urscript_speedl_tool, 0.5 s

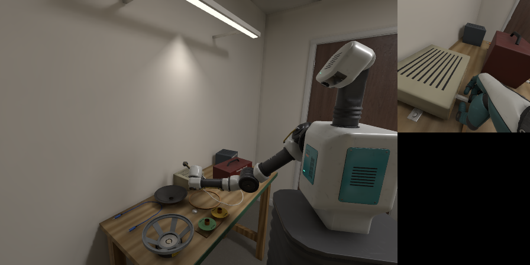R -21 621 1113, -32 91 28, 65 0 76, 10, tips 17 29 106, 18 65 108, 6 44 74, -10 40 66, -21 39 60. Base. Camera 646, 0 22 98, 100 0 0

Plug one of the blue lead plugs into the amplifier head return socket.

speedl(in_tool([-0.039, 0.002, -0.100, 0.00, 0.00, 0.00]), a=5)
rq_move(229)
set_thumb([0.000, 0.000, 0.000])
set_index([0.000, 0.000, 0.000])
set_middle([0.000, 0.000, 0.000])
set_ring([0.000, 0.000, 0.000])
set_little([0.000, 0.000, 0.000])
set_base([0.000, 0.000, 0.000])
